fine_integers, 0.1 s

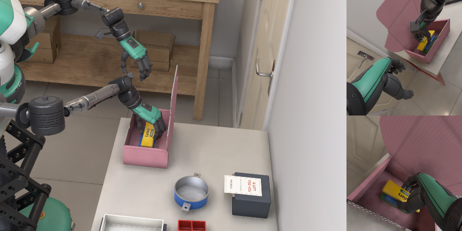R 586 -10 936, -1 0 -100, 100 0 -1, 37, tips 15 20 125, 21 71 125, 5 72 125, -13 71 122, -28 68 109. L 495 204 1032, 0 0 -100, -89 46 0, 67, tips 15 -6 125, 21 -88 125, 4 -88 125, -13 -88 121, -28 -90 109. Base. Camera 725 -1425 2095, -3 79 -61, 99 9 6
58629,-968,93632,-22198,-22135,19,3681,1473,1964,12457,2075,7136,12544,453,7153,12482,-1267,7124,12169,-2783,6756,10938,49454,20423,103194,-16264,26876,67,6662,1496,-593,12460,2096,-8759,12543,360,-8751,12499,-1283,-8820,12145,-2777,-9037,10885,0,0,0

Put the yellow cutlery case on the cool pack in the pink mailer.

58686,-974,93597,-22199,-22131,16,3848,1471,1945,12435,2075,7280,12538,456,7229,12466,-1266,7378,12167,-2783,7011,10938,49458,20435,103180,-16265,26878,66,6652,1500,-563,12457,2094,-8775,12543,363,-8767,12501,-1278,-8785,12140,-2746,-8960,10956,2,11,0
